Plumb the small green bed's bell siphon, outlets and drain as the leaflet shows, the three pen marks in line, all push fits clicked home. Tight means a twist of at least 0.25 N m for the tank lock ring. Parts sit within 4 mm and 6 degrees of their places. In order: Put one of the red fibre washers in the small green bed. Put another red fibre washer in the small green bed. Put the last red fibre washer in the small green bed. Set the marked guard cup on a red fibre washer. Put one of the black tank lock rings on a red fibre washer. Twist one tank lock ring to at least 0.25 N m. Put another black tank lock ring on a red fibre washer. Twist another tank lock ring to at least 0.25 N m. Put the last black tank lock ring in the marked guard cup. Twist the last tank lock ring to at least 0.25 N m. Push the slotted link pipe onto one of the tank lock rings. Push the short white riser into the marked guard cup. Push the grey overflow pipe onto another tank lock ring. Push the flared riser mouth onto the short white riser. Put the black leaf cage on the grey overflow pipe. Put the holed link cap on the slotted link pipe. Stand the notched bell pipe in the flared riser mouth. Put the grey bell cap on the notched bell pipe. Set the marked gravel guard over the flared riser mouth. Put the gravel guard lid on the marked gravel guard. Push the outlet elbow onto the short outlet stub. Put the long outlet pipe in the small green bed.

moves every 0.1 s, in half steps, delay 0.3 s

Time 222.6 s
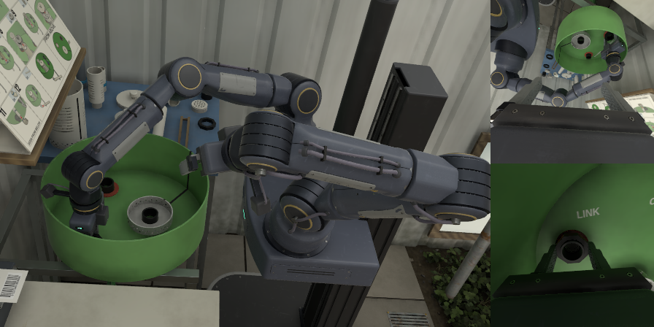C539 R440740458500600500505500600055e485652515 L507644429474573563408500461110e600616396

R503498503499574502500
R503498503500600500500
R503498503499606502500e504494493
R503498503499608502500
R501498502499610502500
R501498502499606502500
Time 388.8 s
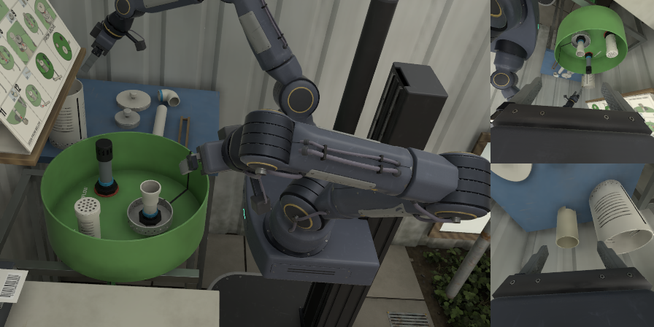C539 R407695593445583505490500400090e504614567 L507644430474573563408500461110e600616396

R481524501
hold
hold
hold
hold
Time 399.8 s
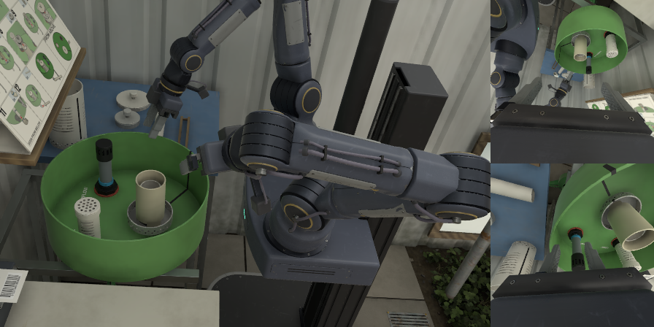C539 R463700529467593486538500407045e535594561 L508644430474573563408500461110e600616396

R463520602508500486500
R463522602506500485500
R463524604506500485500
R461528603506500485500e440538513
R463532596506500487500
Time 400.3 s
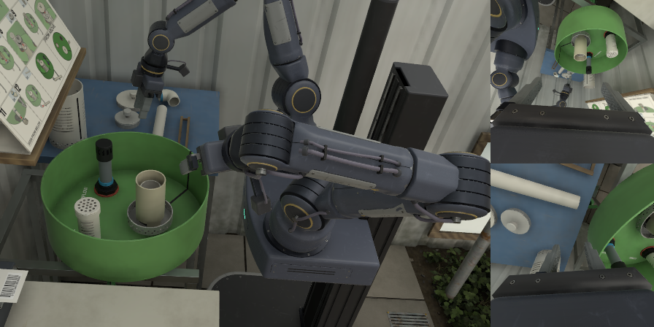C539 R453706557480598492538500407045e524600567 L508644430474573563408500461110e600616396

R464540594508500488500
R465554588508502486500
R470564573506502485500
R481564545505500491500
R492552523
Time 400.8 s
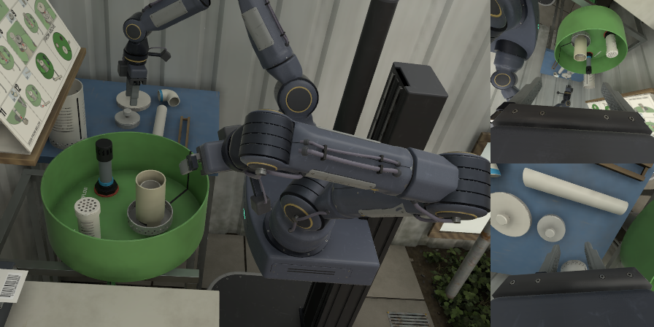C539 R441717585495600498537500407045e507614572 L508644430474573563408500461110e600616396

R500530508502500501500
R501508502
hold
hold
hold
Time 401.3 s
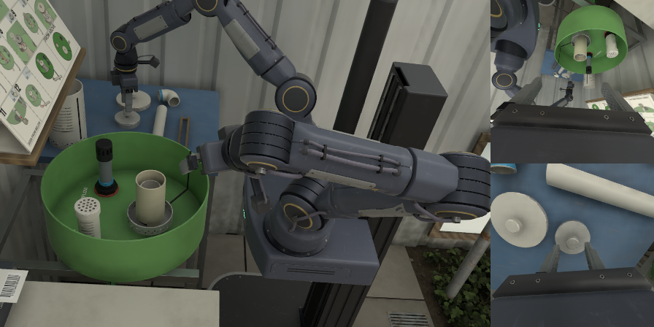C539 R438728592500600500537500407045e499623574 L508644430474573563408500461110e600616396

hold
R501498498
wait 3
R502516501
R502536501
R502542501
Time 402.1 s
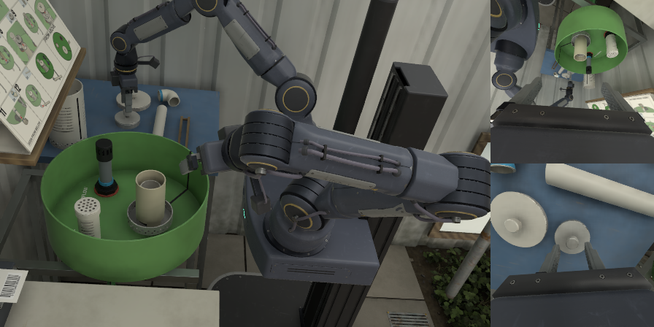C539 R438728591500600500537500407045e499623574 L507644430474573563408500461110e600616396

R504536501
R504522501
hold
hold
hold
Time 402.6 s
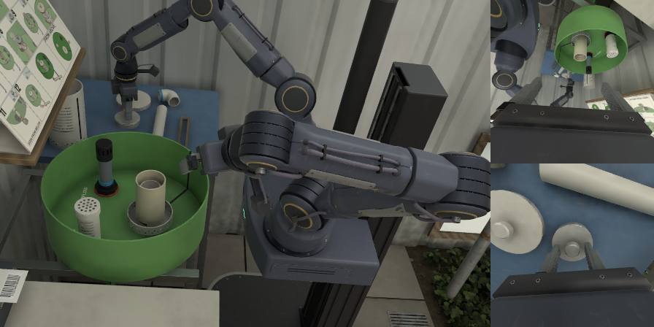C539 R439737592500600500537500407045e496627575 L507644430474573563408500461110e600616396

R500498500500500500467
hold
hold
hold
hold
hold
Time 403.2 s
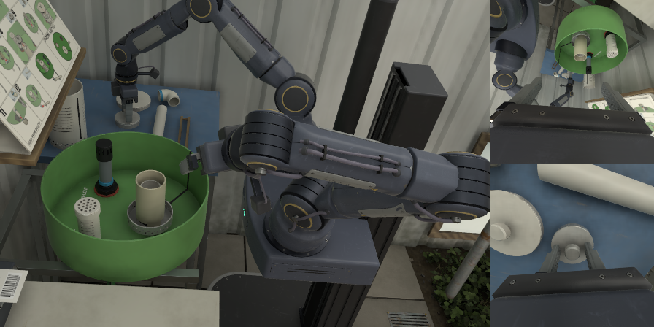C539 R438737592500600500537500407042e496628575 L507644430474573563408500461110e600616396

hold
hold
R504484495
R508460486
R513438466
R519426445
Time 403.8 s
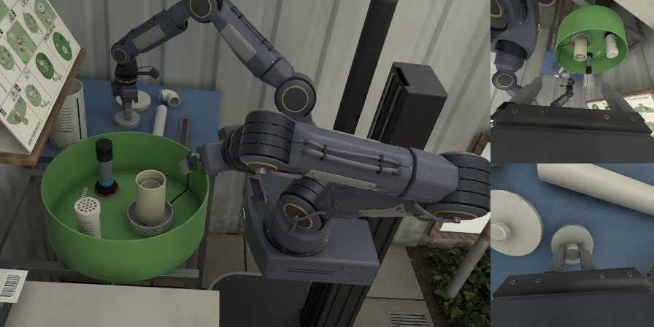C539 R438736591500600500537500407024e496627575 L507644430474573563408500461110e600616396

R524424428
R526426420
R527432416
R528436414
R528438414
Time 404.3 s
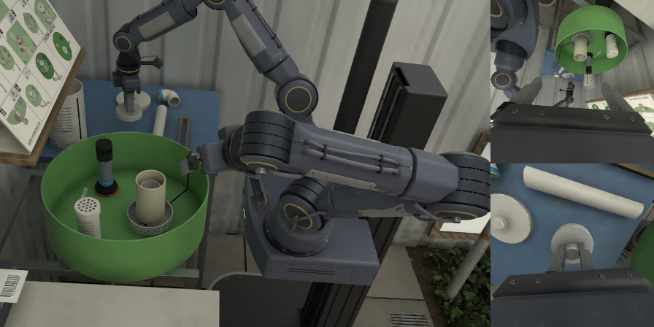C539 R443718576500600500537500407024e506612567 L508644430474573563408500461110e600616396

R529438410
R531442409
R531446409
R530452407
R531456403
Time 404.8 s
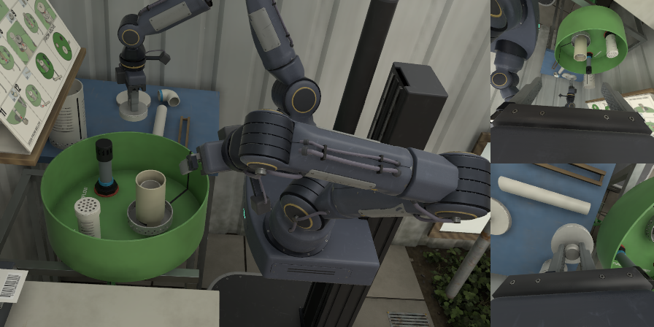C539 R452700550500600500537500407024e517602559 L507644430474573563408500461110e600616396

R534464401
R534474399
R535484396
R535492398e506496454
R535498396e504498449
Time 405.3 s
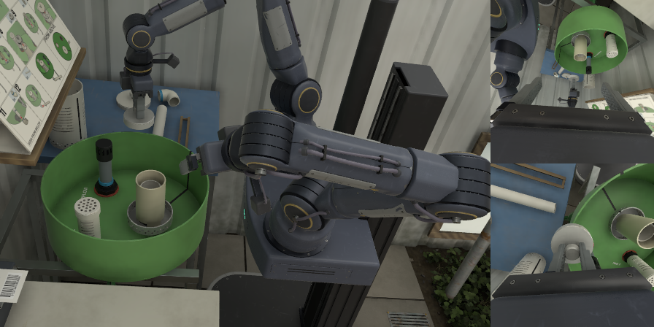C539 R459691526500600500537500407024e524597551 L508644430474573563408500461110e600616396

R533504395e500502448
R533512397
R534520401
R529530419
R519538447
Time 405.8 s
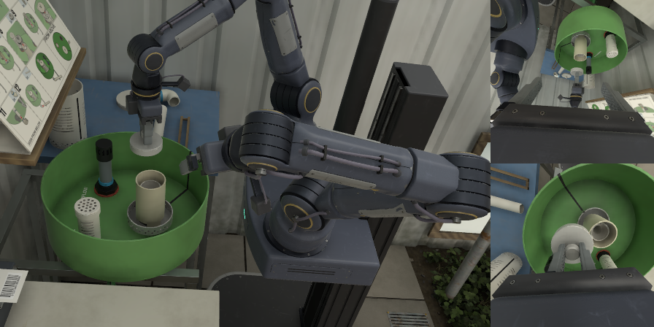C539 R468692498500600500537500407024e525597538 L508644429474573563408500461110e600616396

R509532475
hold
hold
hold
hold
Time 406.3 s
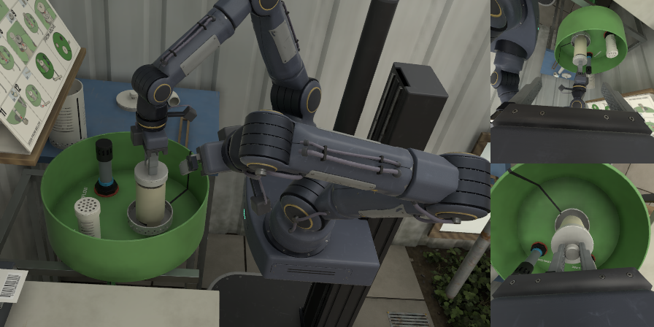C539 R472700485500600500537500407024e523600529 L507644429474573563408500461110e600616396

hold
R501500504
hold
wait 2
R501500502
R499504502
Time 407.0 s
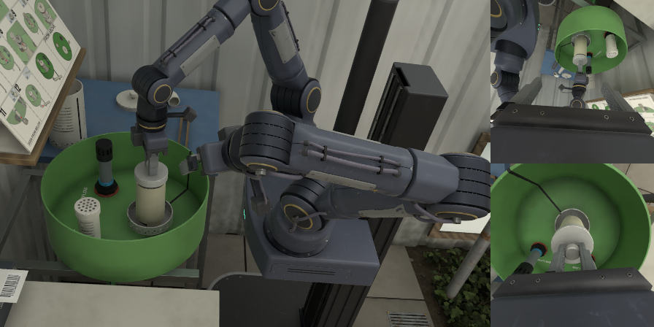C539 R472700485500600500537500407024e522600529 L508644429474573563408500461110e600616396

R499512502
R499520502
R501526502
R501524502
R501516502
hold
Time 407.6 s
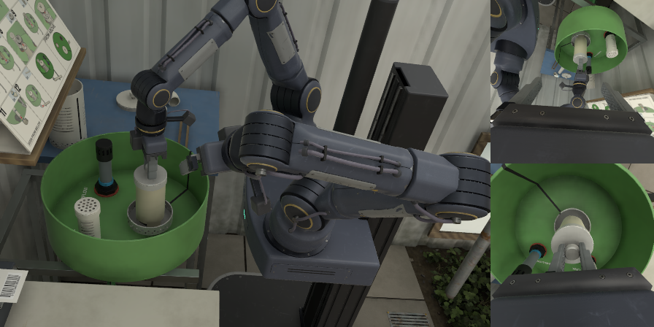C539 R471704485500600500537500407024e521601528 L507644429474573563408500461110e600616396

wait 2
R501512502
R501522502
R501530502
R501536502
R501538502
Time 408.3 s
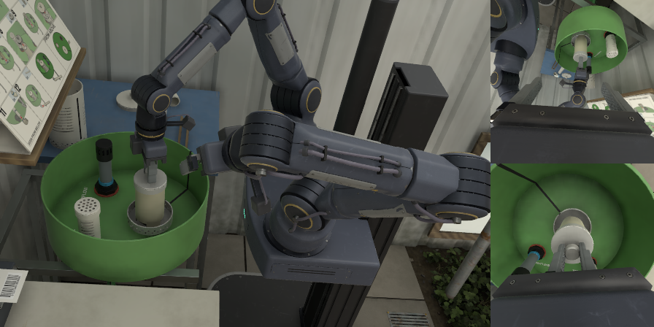C539 R471706485500600500537500407024e520602527 L508644430474573563408500461110e600616396

R503534503
R503518503501498498500
R503502503
R503500503
R503498503
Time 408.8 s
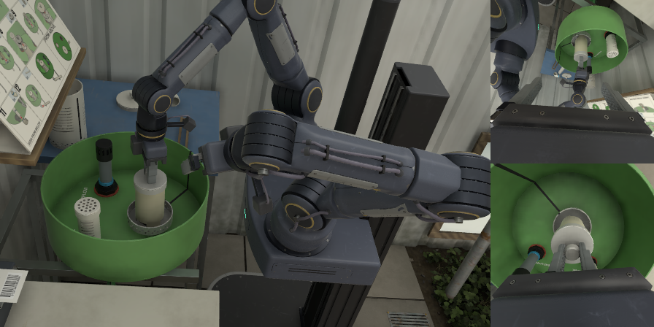C539 R471706485499600499537500407024e520602527 L508644430474573563408500461110e600616396

hold
hold
hold
R501500502500500500516
hold
hold
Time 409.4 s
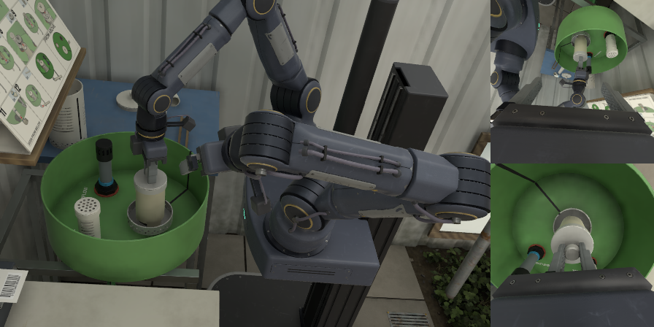C539 R472706485499600500537500407024e520602527 L508644429474573563408500461110e600616396

hold
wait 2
R501494502
R501472504
R497446510500502500486
R484434527499508502500
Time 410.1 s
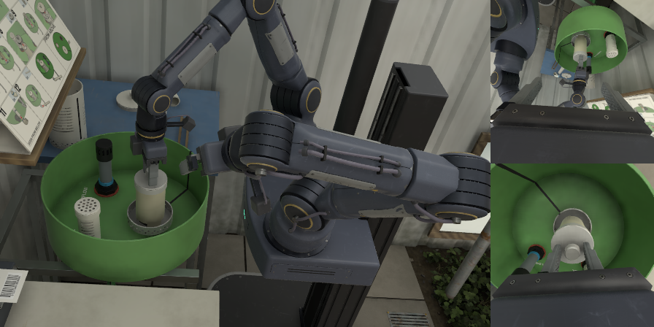C539 R471706485500600500537500407040e520602527 L508644429474573563408500461110e600616396

R471436546496514505500
R463458573496520507500
R460478593498524508500
R464494600500522508500
R465498604500524508500
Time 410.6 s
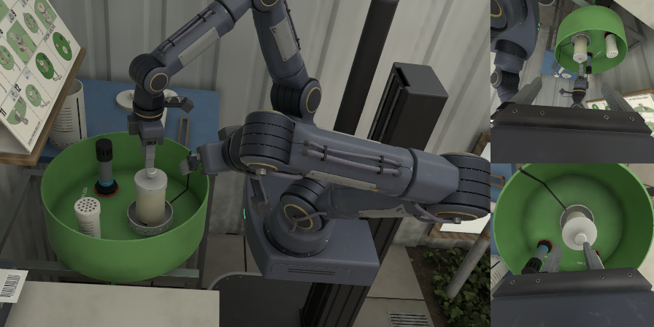C539 R467692492497600498531499405029e525597536 L508644429474573563408500461110e600616396

R468500607500524508500
R468500607500524508500
R468502607499524510500
R468502609499524510500
R466502607500524508500
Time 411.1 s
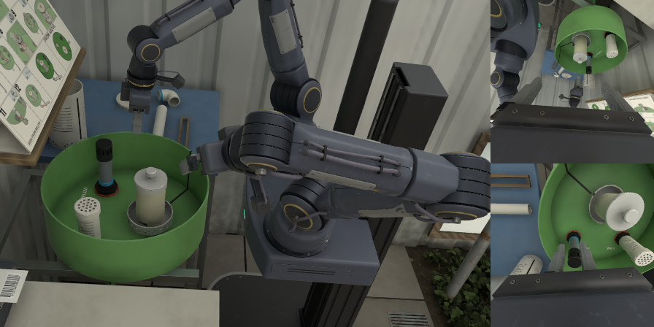C539 R457691519490599499509500400026e527596548 L508644429474573563408500461110e600616396

R463502604502522509500
R456500600502522509500
R450498598502524509500
R438494591502524509500e465518501
R426490579504524509500
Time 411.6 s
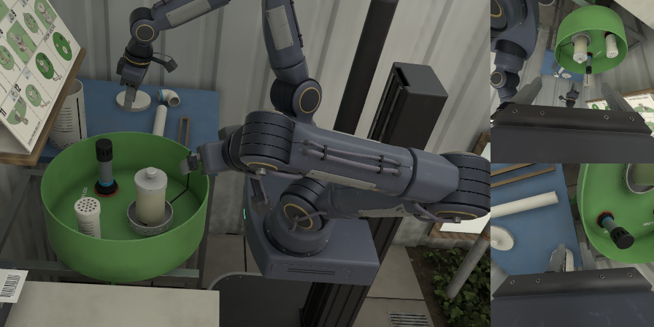C539 R447692547482598502487500401026e525597555 L508644430474573563408500461110e600616396

R416486558504524507500
R403486542504524507500
R398492530504522509500
R404502525504522509500
R429516518502514507500
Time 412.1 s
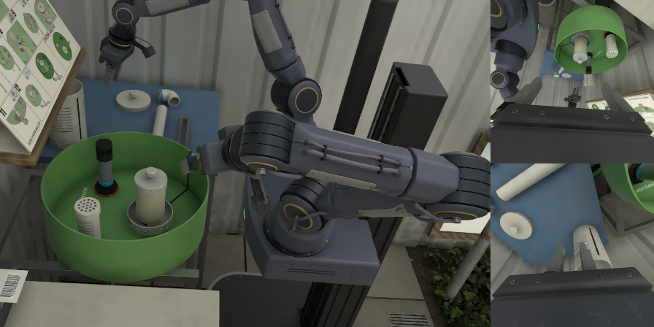C539 R427690567476597509465500406026e511605554 L508644430474573563408500461110e600616396

R455526512501508504500
R479520507
hold
hold
hold
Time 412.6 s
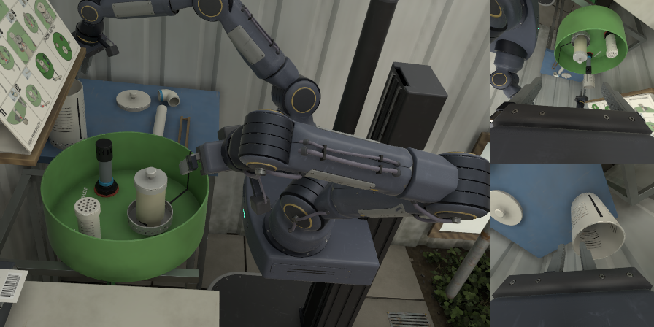C539 R408693572473595514453500412026e498617552 L507644430474573563408500461110e600616396

hold
hold
R502498499
hold
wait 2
R496520505
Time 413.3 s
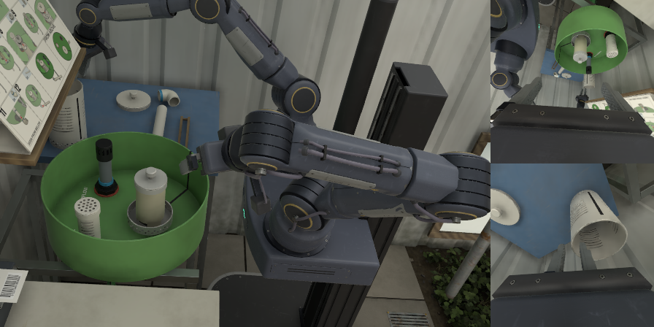C539 R407694572473595514453500412026e498617552 L507644430474573563408500461110e600616396

R490542508
R487552509
R489542509
R496524507500500500500
hold
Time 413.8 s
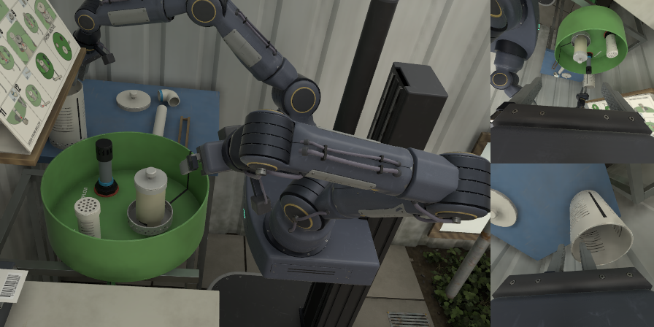C539 R405702573473595514453500412026e495621552 L507644430474573563408500461110e600616396

R502500501
hold
R502498501500500500474
R502498501
hold
hold
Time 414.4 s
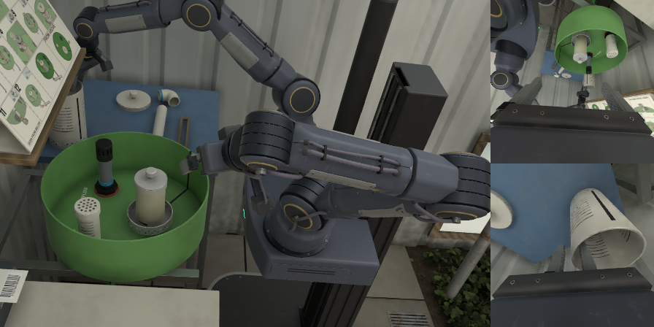C539 R404704574473595514453500412026e493623553 L507644430474573563408500461110e600616396

hold
hold
R504494501
R516474500500496500500
R532450498500490500500
R557434495499478502500
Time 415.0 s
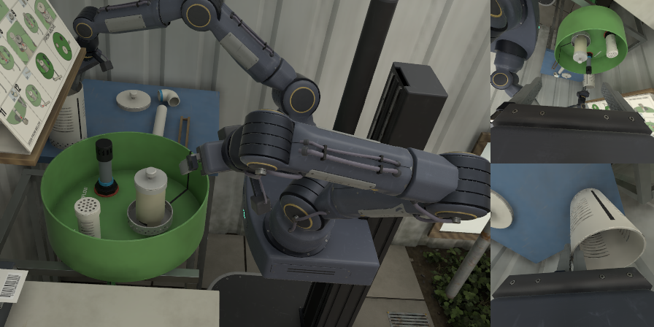C539 R405704574473595515453500412004e493623553 L507644430474573563408500461110e600616396

R577430490499470502500
R592428490500464500500
R594434489498464499500
R600438490498464499500
R599442488498464499500
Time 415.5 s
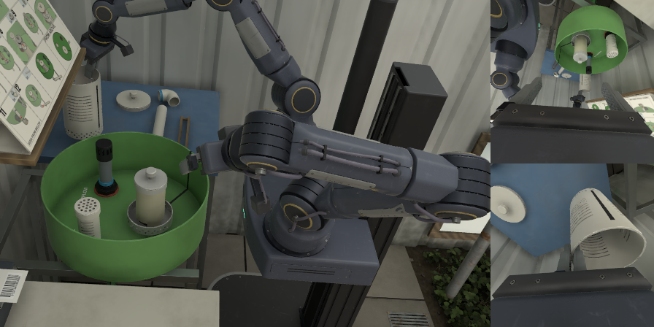C539 R420689572470595509473501404004e511606557 L508644430474573563408500461110e600616396

R602442485500462500500
R599442480500462500500
R594442468498464499500
R589440456499464498500
R576442436501464498500
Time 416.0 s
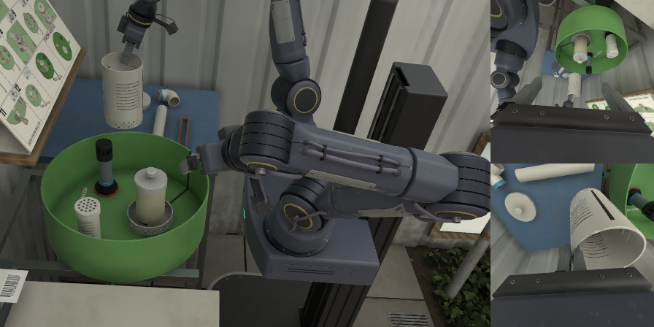C539 R449672568469595498510501400004e539594568 L508644430474573563408500462110e600616396

R555448415500464500500
R526460399498464499500
R501470392498464499500
R484476386498462499500
R479482388498464499500
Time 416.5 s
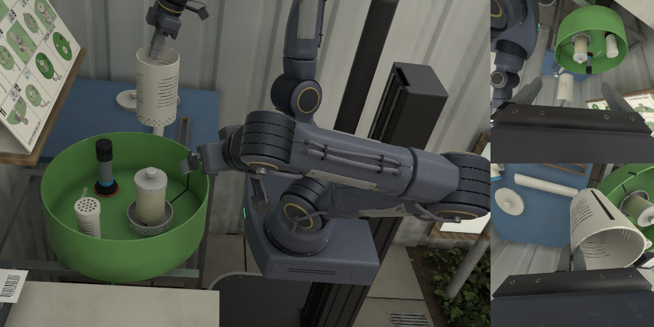C539 R463660550471595489539501408004e555593573 L508644430474573563408500461110e600616396

R481484387498464499500
R486484386498464499500
R494482386499464502500
R502484388499464502500
R507490392498464499500e463504453
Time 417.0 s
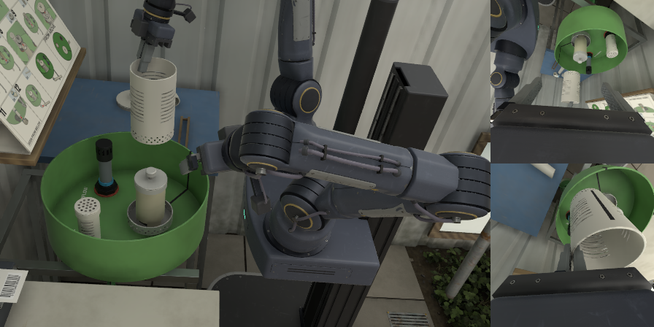C539 R458655516478595479570500429004e542593564 L507644430474573563408500461110e600616396

R511502399498466499500
R511520428498478499500
R510532457498488499500
R506524487
R504508499500498500500
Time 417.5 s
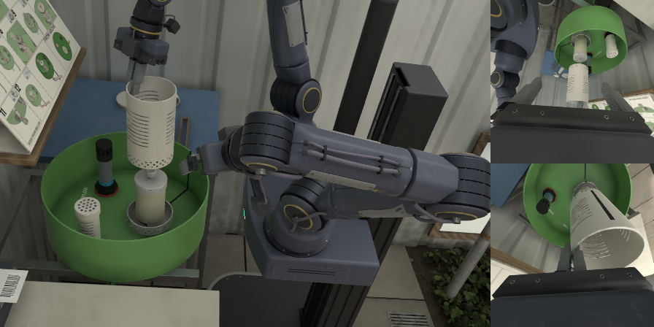C539 R460656491485595473587500450004e533594553 L508644429474573563408500461110e600616396

hold
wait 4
R501498504
hold
hold
hold
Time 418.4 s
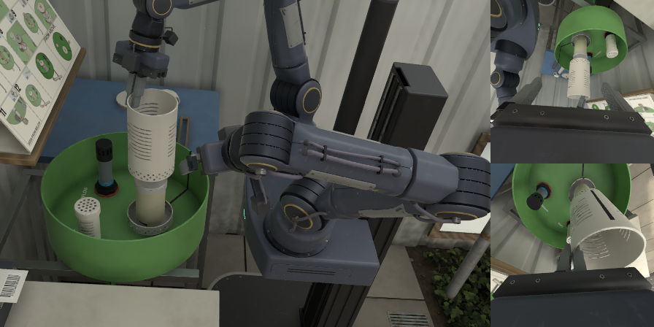C539 R460659490485595473588500452004e532594552 L508644429474573563408500461110e600616396

R504498501498500499500
R502504501
R502518501
R501534502
R503552503
R503568503
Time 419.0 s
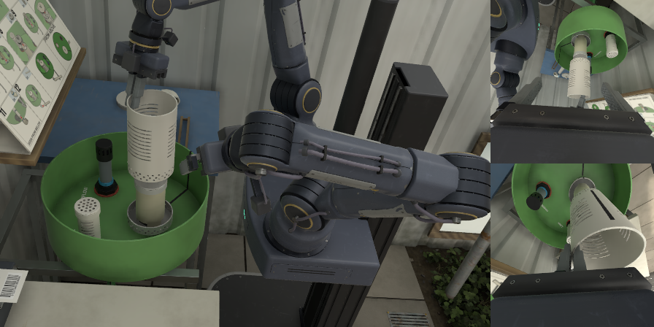C539 R460661490485595473588500452004e532594552 L508644429474573563408500461110e600616396

R503576503
R501576502499500498500
R501574502
R504574501
R504564501
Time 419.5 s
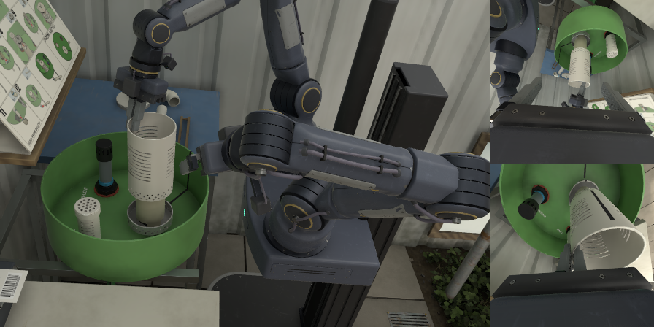C539 R460681490485595472587499451004e528596550 L508644429474573563408500461110e600616396

R503548503
R503526503
R503508503500500500500
hold
R502496501
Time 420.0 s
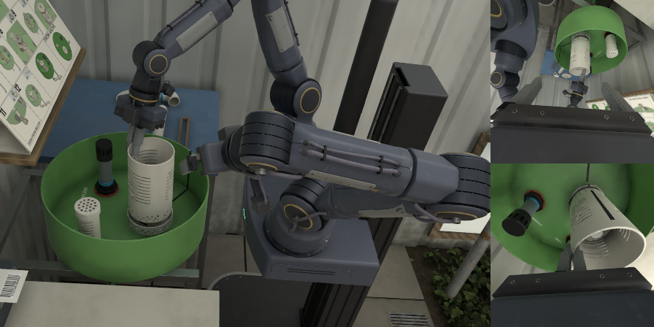C539 R460694490485595472587499451004e522598548 L507644429474573563408500461110e600616396

R502496501
R502498501
R502504501500502500500
R502516501
R501526502
R503532503
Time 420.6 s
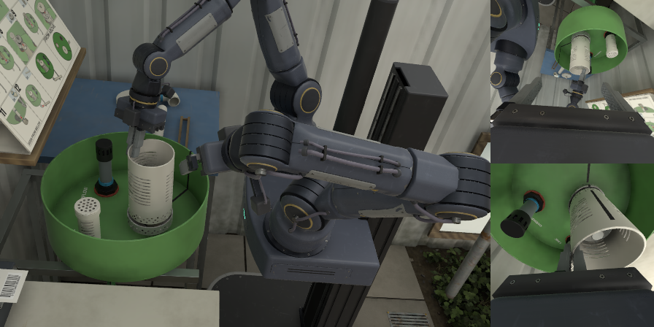C539 R460695490485595473587500451004e522598547 L507644429474573563408500461110e600616396

R503530503
R503520503
hold
hold
R502498501500500500518
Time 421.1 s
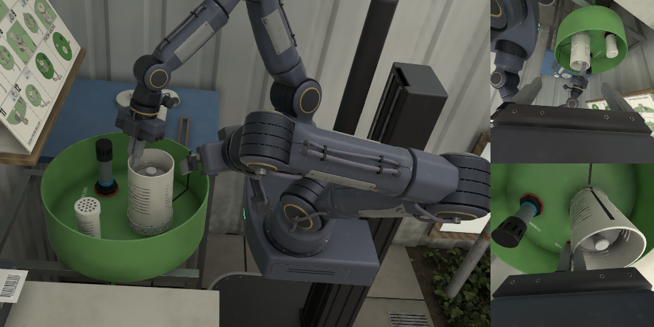C539 R460702490485595473587500451004e518600546 L507644429474573563408500461110e600616396

hold
hold
hold
hold
hold
R503494503
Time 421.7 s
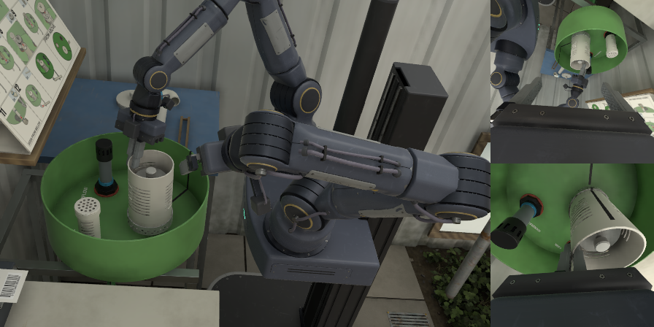C539 R460702490485595473587500451016e518600545 L507644429474573563408500461110e600616396

R506474510
R509450521500500500522
R511432536502504501500
R509430550502508499500
R501460563503510497500
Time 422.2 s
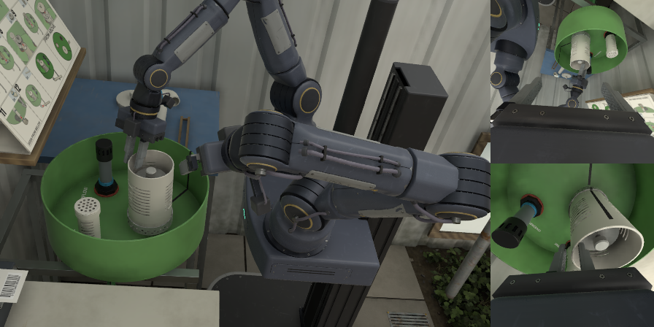C539 R460699491485595473587500451029e521599548 L507644429474573563408500461110e600616396

R492498573505510497500
R484520589505512495500
R481528600505514495500
R479532606505516495500
R478534608507516496500
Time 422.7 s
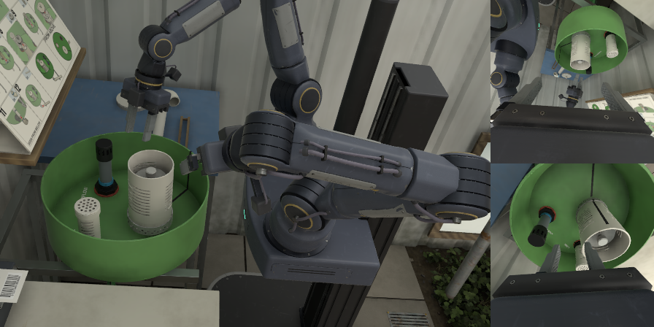C539 R460689507485596477583500444044e528596556 L508644429474573563408500461110e600616396

R478532604507516496500
R476534608505516495500e480510511
R478532608505516495500e478514513
R479530604505516495500
R481530605505516495500
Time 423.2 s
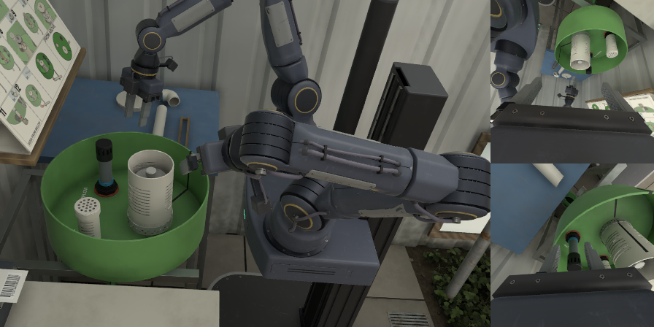C539 R453699538487598485573499431044e524599562 L508644430474573563408500461110e600616396

R481528605505516495500
R481528607505516495500
R483528605505516495500
R485526608505516495500
R485526606505516495500
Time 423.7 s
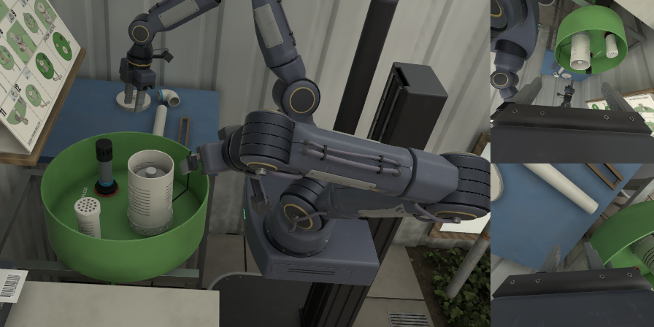C539 R448707563490599491563499422044e517604568 L507644430474573563408500461110e600616396

R483526607504516495500
R485528606504514495500
R485530608504516495500
R485532606506516493500
R487538600506516493500
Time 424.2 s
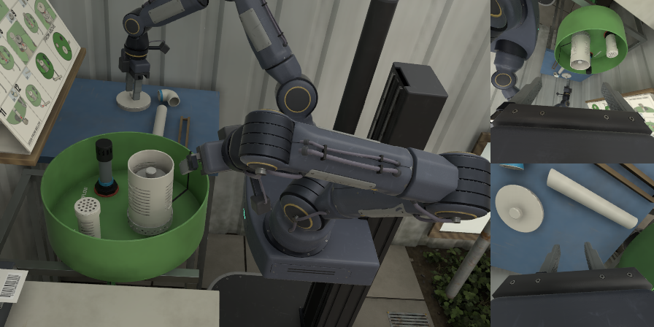C539 R443714592494600496551499414044e508614576 L507644430474573563408500461110e600616396

R487544592504514495500
R492544568501510496500
R495540540
R500524516502502501500
hold
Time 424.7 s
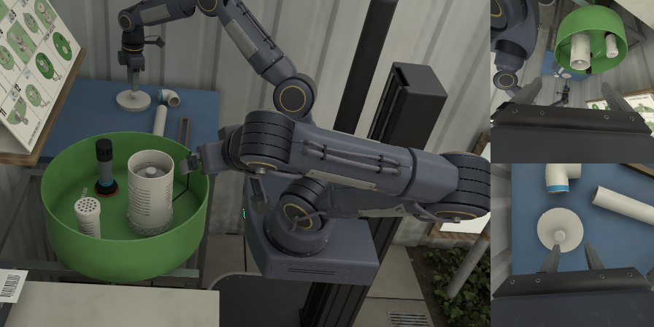C539 R439726619500600499538499408044e499631585 L507644430474573563408500461110e600616396

hold
hold
hold
hold
R501498498
